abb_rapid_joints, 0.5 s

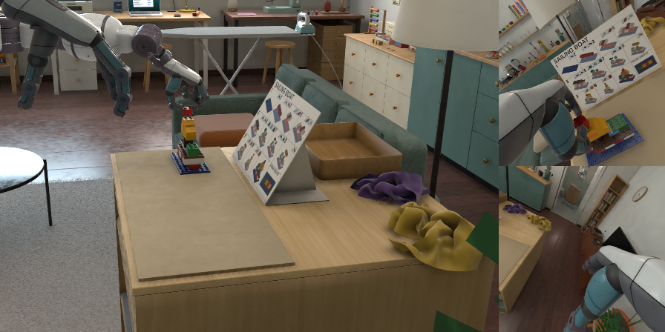R joints 107 66 -47 113 -102 100 -141, 632 -365 486, -1 0 -100, 100 0 -1, 119, tips 21 -14 152, 30 130 154, 6 130 155. L joints 86 86 -66 92 71 -55 29, 687 685 184, 1 0 -100, -96 -29 -1, 13, tips 24 -34 133, 26 -80 136, 9 -56 78. Torso joints 492. Base. Camera 909 -1314 736, -1 94 -35, 100 2 2
T_ROB_R: MoveAbsJ [107.2,66.1,-46.9,113.0,-102.3,100.4,-140.6], vmax, fine, tool0;
T_ROB_R: g_MoveTo 119.0;
T_ROB_R: Set_thumb [21.3,-13.6,151.9];
T_ROB_R: Set_index [29.9,129.6,153.6];
T_ROB_R: Set_middle [5.7,130.3,154.5];
T_ROB_L: MoveAbsJ [86.5,85.5,-66.2,92.4,71.2,-54.9,29.1], vmax, fine, tool0;
T_ROB_L: g_MoveTo 13.1;
T_ROB_L: Set_thumb [24.3,-34.2,133.4];
T_ROB_L: Set_index [25.9,-79.7,135.7];
T_ROB_L: Set_middle [9.0,-55.7,78.2];
Set_torso [492.3];
Set_base [0.0,0.0,0.0];

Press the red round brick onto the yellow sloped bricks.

T_ROB_R: Set_thumb [21.2,-13.5,151.9];
T_ROB_L: MoveAbsJ [86.2,85.7,-66.2,92.0,71.3,-54.1,28.3], vmax, fine, tool0;
T_ROB_L: g_MoveTo 0.0;
T_ROB_L: Set_thumb [25.5,-48.2,127.4];
T_ROB_L: Set_index [28.2,-64.8,128.6];
T_ROB_L: Set_middle [9.0,-55.4,78.5];
Set_base [-0.1,-0.1,0.0];
